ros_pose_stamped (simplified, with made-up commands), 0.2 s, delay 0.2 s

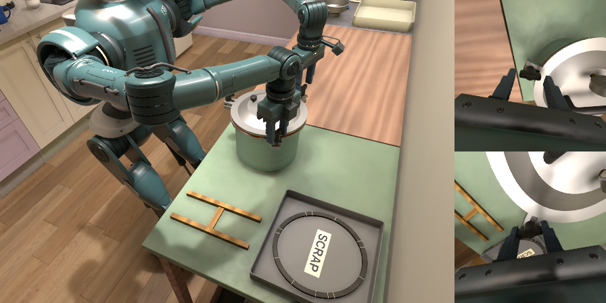R 501 -42 949, 0 -1 -100, 38 92 0, 39. L 504 194 971, 0 0 -100, -35 -94 0, 50. Base. Camera 671 -633 1486, -34 63 -70, 90 44 -5
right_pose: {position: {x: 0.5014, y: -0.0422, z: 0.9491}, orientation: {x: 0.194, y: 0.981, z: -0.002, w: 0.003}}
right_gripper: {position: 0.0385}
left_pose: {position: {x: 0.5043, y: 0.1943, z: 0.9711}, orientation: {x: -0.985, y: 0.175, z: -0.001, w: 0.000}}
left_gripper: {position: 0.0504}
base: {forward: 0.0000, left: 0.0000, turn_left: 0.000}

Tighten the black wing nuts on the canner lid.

right_pose: {position: {x: 0.5013, y: -0.0415, z: 0.9491}, orientation: {x: 0.197, y: 0.980, z: -0.002, w: 0.003}}
right_gripper: {position: 0.0286}
left_pose: {position: {x: 0.4863, y: 0.1825, z: 1.0217}, orientation: {x: -0.998, y: 0.066, z: -0.001, w: 0.000}}
base: {forward: 0.0001, left: -0.0001, turn_left: 0.000}
